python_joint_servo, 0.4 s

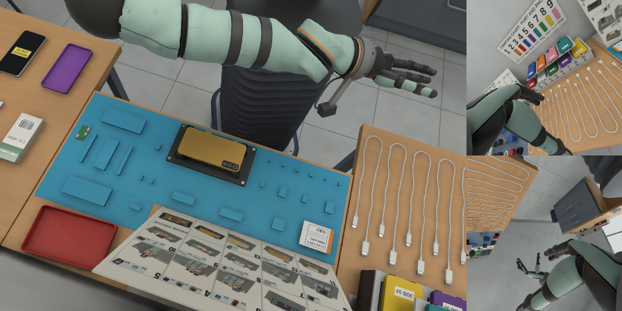R joints 83 46 -85 119 -42 -4 5, 393 116 346, 55 82 17, -66 54 -52, 81, tips 13 -10 103, 18 89 104, 3 90 105. L joints -21 91 29 126 95 -72 55, 381 410 300, 0 0 -100, -100 0 0, 81, tips 13 10 103, 18 -89 104, 3 -89 105. Torso joints 307. Base. Camera 647 -244 724, -36 10 -93, 7 99 8
right.servo_j([1.443, 0.799, -1.475, 2.072, -0.741, -0.068, 0.081])
right.gripper.move(0.081)
right.move_thumb(0.013, -0.010, 0.103)
right.move_index(0.018, 0.089, 0.104)
right.move_middle(0.003, 0.090, 0.105)
left.servo_j([-0.372, 1.587, 0.514, 2.200, 1.653, -1.261, 0.967])
left.gripper.move(0.081)
left.move_thumb(0.013, 0.010, 0.103)
left.move_index(0.018, -0.089, 0.104)
left.move_middle(0.003, -0.089, 0.105)
torso.move(0.307)
base.move(0.000, 0.000, 0.000)

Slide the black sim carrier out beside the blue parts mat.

right.servo_j([1.060, 0.984, -1.288, 2.216, -0.156, -0.752, 0.990])
left.servo_j([-0.374, 1.586, 0.522, 2.200, 1.658, -1.266, 0.966])
torso.move(0.306)
